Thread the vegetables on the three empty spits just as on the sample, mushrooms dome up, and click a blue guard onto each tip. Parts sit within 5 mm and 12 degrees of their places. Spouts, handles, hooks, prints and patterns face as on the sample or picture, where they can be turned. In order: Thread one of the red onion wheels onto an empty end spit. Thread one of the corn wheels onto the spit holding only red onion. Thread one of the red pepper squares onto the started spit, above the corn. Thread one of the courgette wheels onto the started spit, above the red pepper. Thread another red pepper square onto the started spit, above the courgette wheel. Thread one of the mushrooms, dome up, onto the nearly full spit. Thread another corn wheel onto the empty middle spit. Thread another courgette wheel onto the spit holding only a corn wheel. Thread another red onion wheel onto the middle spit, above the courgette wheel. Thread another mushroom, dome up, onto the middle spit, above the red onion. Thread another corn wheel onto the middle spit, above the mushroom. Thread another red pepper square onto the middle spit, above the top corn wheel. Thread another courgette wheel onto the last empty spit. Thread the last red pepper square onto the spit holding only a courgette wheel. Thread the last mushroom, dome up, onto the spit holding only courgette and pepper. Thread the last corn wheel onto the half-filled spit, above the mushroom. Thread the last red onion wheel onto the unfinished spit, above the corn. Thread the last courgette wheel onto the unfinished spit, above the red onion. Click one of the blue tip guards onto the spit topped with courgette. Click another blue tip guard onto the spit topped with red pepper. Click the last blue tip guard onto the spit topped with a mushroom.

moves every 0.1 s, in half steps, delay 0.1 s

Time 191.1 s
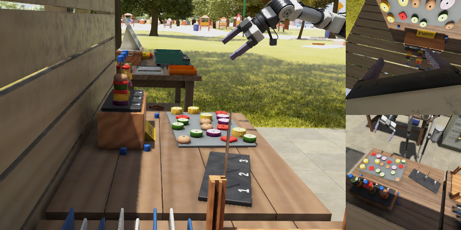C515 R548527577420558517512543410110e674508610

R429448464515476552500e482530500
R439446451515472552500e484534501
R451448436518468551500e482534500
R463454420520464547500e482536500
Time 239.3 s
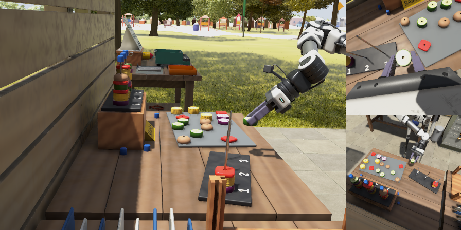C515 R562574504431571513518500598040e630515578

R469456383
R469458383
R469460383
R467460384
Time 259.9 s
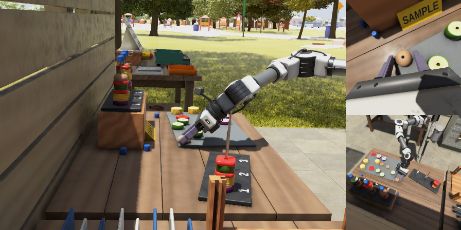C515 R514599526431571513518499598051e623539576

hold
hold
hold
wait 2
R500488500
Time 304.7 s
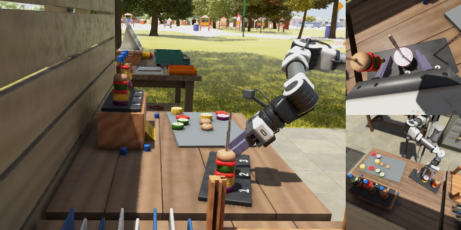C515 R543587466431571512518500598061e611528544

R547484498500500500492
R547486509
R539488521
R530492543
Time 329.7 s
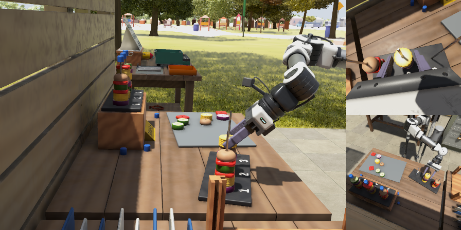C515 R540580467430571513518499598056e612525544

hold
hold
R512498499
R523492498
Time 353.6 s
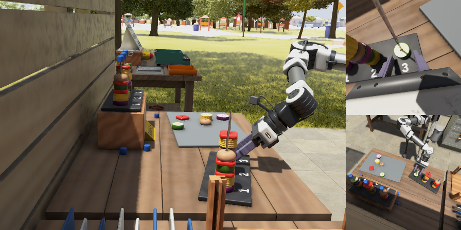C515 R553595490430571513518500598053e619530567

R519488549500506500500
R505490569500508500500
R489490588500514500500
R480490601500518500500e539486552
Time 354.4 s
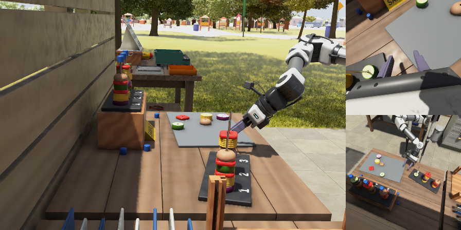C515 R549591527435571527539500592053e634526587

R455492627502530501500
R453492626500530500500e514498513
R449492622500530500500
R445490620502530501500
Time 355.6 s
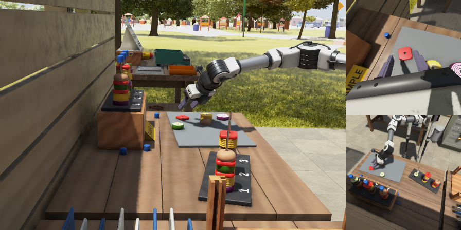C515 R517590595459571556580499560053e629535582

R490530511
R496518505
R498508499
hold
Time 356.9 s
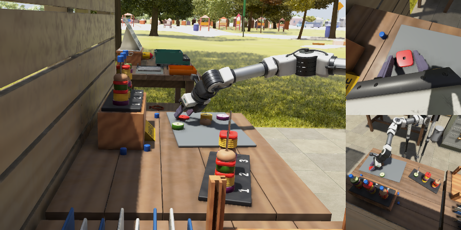C515 R515598597457571556579499561053e628539582

hold
hold
R500500500500500500485
hold
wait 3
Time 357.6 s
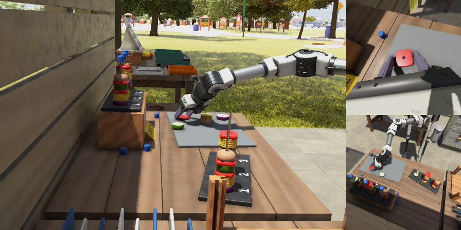C515 R515599597457571556579499561050e628540582

hold
hold
hold
R500488500500500500497
R501476498
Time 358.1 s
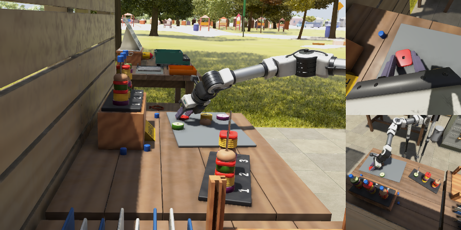C515 R515599597457571556579499561041e628539582

R502464496
R503460490
R506460478500498500500
R509460462500494500500
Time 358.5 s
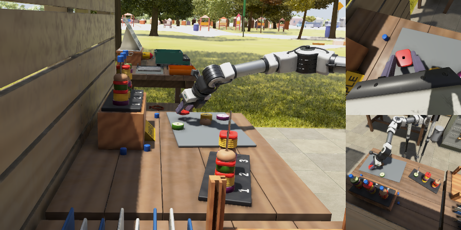C515 R516591595457571556579499561041e629535583

R516458443500490500500
R520456425500486500500
R524456407500482500500
R528456396500480500500
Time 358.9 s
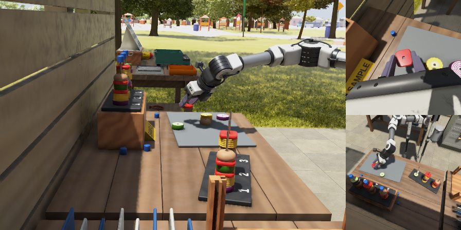C515 R519582582452571552574500568041e632528585

R529458388500476500500e511460501
R529460383500472500500e508460497
R531460380498470499500
R532462378499468497500
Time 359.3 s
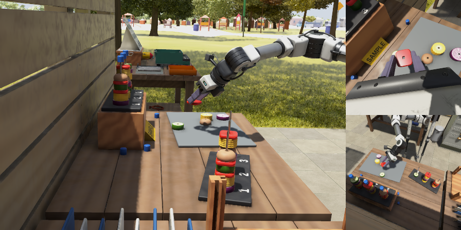C515 R526573558443570542559500580041e634520585

R532464378501468498500
R532466378500470500500
R530466377500470500500
R530466377498472499500
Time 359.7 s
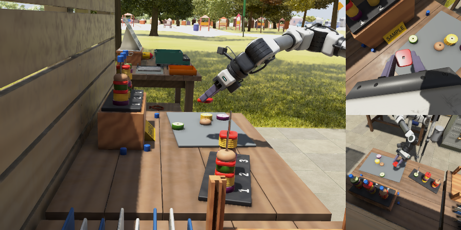C515 R533565532435571528540499592041e632515581

R532466378498474499500
R532468378500478500500
R531474384500482500500e471496455
R528480396500488500500e466514455
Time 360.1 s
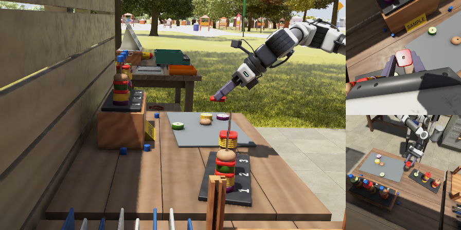C515 R540558505431571516522499597041e627512572

R522494422500494500500
R515506445
R508512470
R503514490
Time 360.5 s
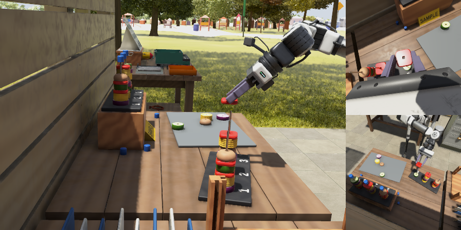C515 R544557490431571513518499598041e622514565

R500514500
R500510500
hold
hold
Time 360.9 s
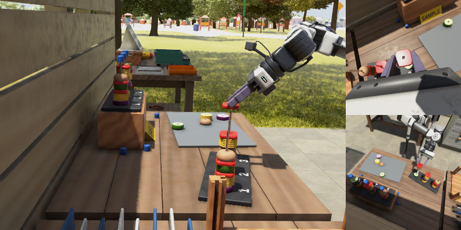C515 R545560490431571514519499598041e622515565

hold
R501502503
R503506504
R504512502
R500518500
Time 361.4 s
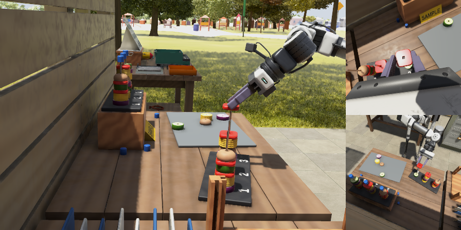C515 R545561490431571513518499598041e622516566

R500526500
R500538500
R500562500
R500582500
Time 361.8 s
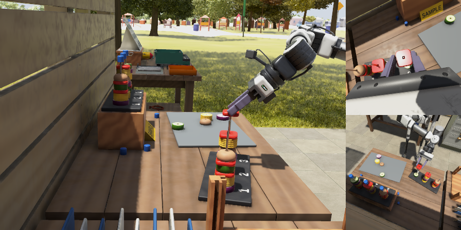C515 R545568490430570514519500598041e621519566

R500590500
R500592500
R500592500
R500588500
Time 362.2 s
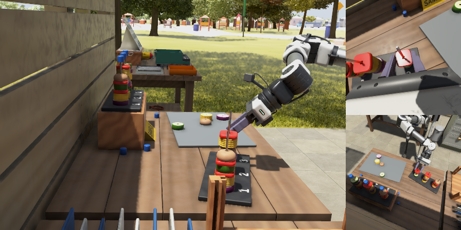C515 R545585490430570514519500598041e619528565

R500570500499498497500
R500548500
R500526500
R500514500
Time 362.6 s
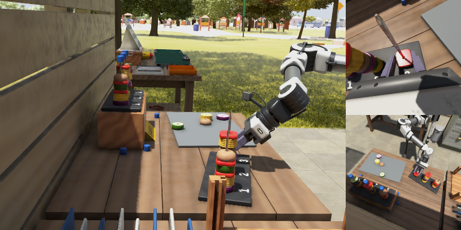C515 R545594490430570513518500598041e618533565

hold
hold
R500506500499500497513
R500502500
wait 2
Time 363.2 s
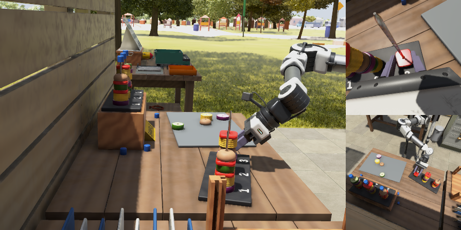C515 R545594490430571513518500598049e618533565

hold
hold
hold
R510496498
R521492497
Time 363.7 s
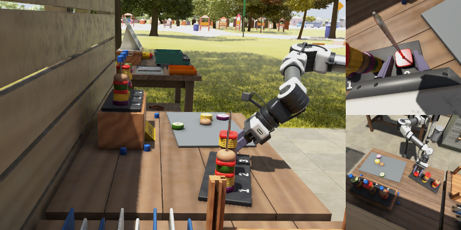C515 R545594490431571513518500598054e618533566

R535488497
R543486498
R539486512500502500500
R526488528500504500500e516480523
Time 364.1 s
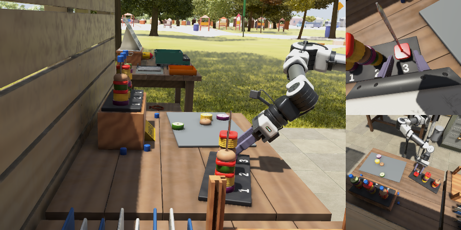C515 R553591490430571512518500598054e620531568

R514490549500508500500e522480533
R506490567500512500500e527490542
R497490585501516498500e532492549
R488492600501520498500e535492548
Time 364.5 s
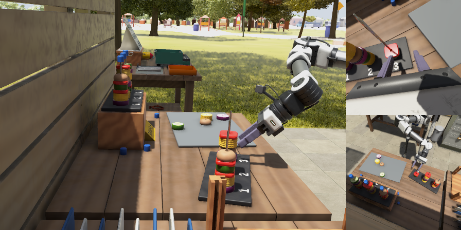C515 R555589501431571517525500597054e625528577

R480494612500526500500e538492547
R474494623500532500500
R470494628502536501500
R469496629502536501500
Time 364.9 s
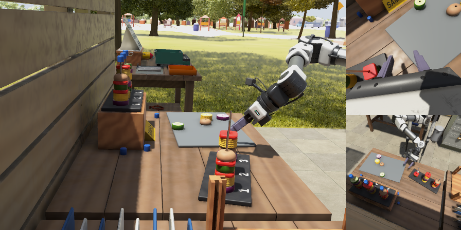C515 R551588526437571531544500590054e633527586

R470496628500536500500
R468496627500536500500
R468498627500534500500
R470502623500532500500
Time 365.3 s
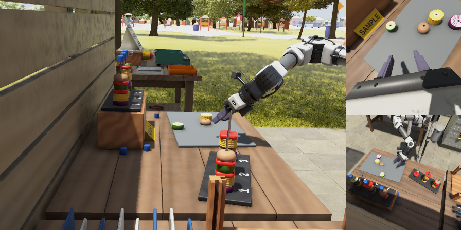C515 R544587553447571547566500575054e637528591

R473506611500526500500
R476510593502518501500
R482518571502512501500
R487524549
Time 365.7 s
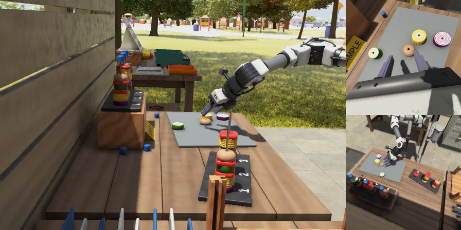C515 R538589576456571555578500563054e639531593

R494522526500502500500e503508504
R497514510e498500499
R500506500
hold
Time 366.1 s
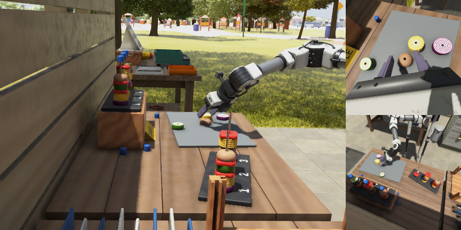C515 R537592581457571556579500561054e639532593

hold
hold
R500500500
R500504500
R500510500
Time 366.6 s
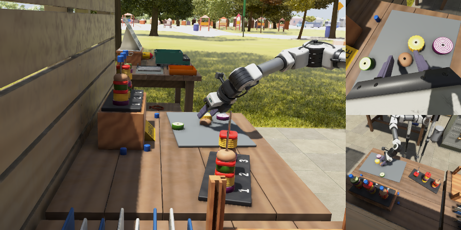C515 R537593581457571556579500561054e639532593

R500512500
R500512500
R500510500
R500512500
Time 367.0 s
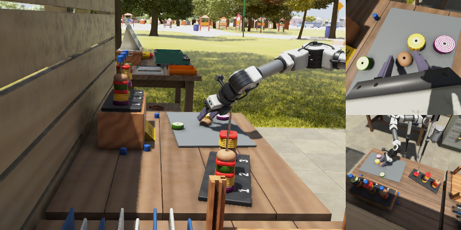C515 R537596581457571556579500561054e639533593

R500512500
R500512500
R500510500
R500510500
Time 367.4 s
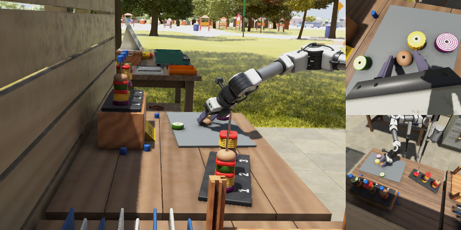C515 R537598581457571556579500561054e638535593

hold
hold
R500500500500500500486
hold
hold
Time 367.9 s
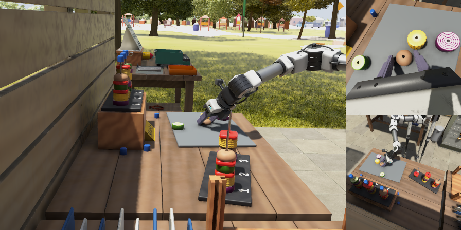C515 R537599581457571556579500561054e638535593

hold
hold
hold
hold
hold
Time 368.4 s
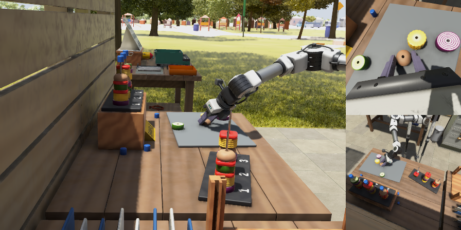C515 R537599581457571556579500561041e638535593

R502490501
R500478500
R501466498
R500460491
R501456479500498500500
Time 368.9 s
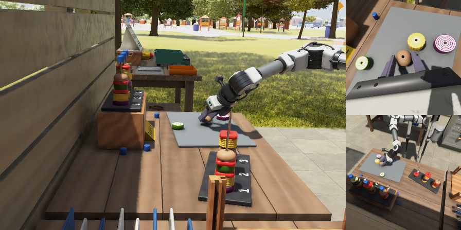C515 R537594580457571556579500561041e639532593

R503458461500494500500
R504456444500488500500
R503454428500484500500
R506452410500478500500
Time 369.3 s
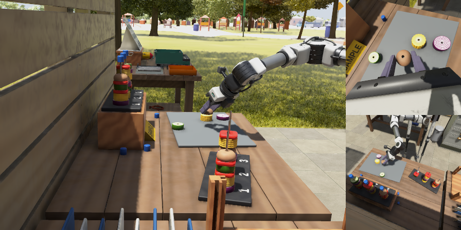C515 R538584571454571553575500566041e638527591

R507452397500472500500
R509452389500468500500
R509452384500466500500
R508456382500464500500
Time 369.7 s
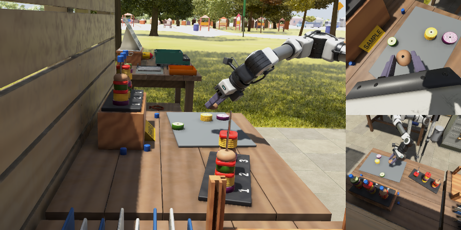C515 R540574549443571542560500580041e636521588

R508458382500464500500
R508458382500466500500
R509458380500466500500e478476463
R509460380500470500500e474476457
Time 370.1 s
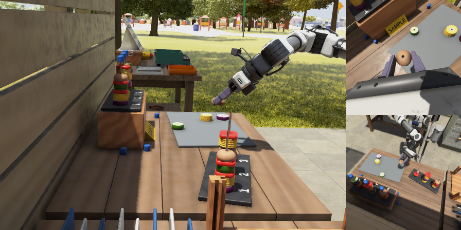C515 R542564523434571527537499593041e632516581

R510464383498474499500e471482453
R508470391498480499500
R507478401500486500500
R507492426
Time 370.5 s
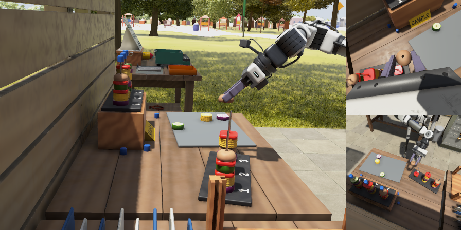C515 R544557499431571514520500598041e625513570

R504504449500498500500
R501512474
R500514491
R500512500
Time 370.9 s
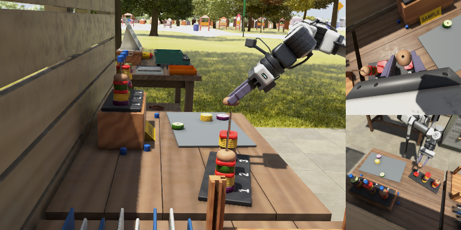C515 R545558490431571513518499598041e622514565

R500508500
R500504500
hold
hold
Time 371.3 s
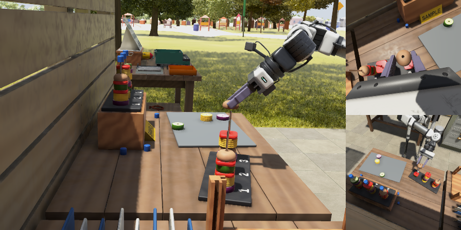C515 R545560490431571513518500598041e622514565

R502502501
R503502504
R503504504
R502504501
R500508500
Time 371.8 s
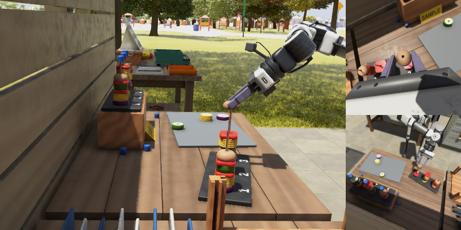C515 R545560490431571513518500598041e622515566

R500514500
R500522500
R500526500
R500528500
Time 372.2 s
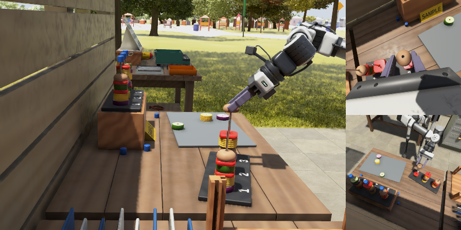C515 R545563490430571513518500598041e622516566

R500526500
R500518500
hold
hold
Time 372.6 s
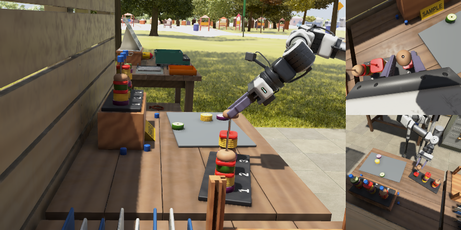C515 R545567490430571513518500598041e621518566

hold
R500502500500500500512
R500500500
hold
R500496500
R500486500
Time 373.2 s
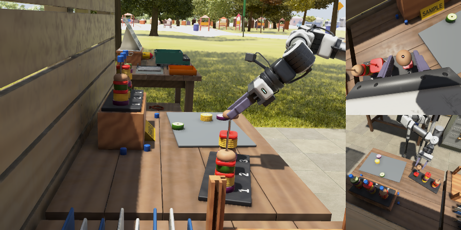C515 R545567490430571513518500598053e621518566

R500476500
R500472500
R500476500
R499486502
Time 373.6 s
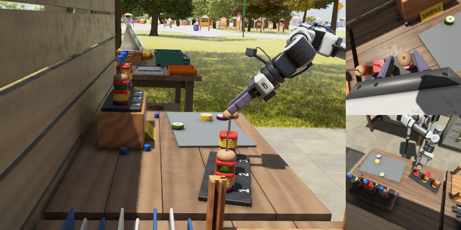C515 R545562490430571513518500598053e622515566

hold
hold
R500500500500500500464
hold
hold
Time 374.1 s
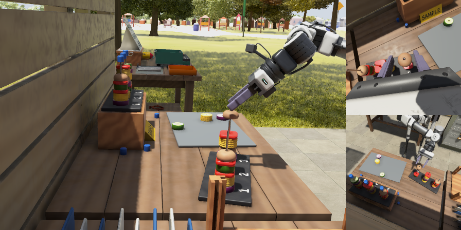C515 R545561490430571513518500598053e622515566

hold
hold
hold
hold
